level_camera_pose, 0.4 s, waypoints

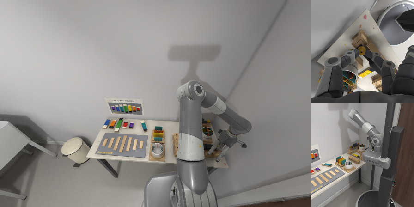R 500 778 369, 0 100 1, -74 1 -68, 16, tips 0 -20 175, 30 125 157, 0 19 178, -30 125 157. Base. Camera 923, 0 67 74, 100 0 0
R625694342500600501426501432016t500500500i500500500m500500500r500500500 B500500500

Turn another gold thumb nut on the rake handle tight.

R625692342500600500452500412016t500499501i500501499m500499500
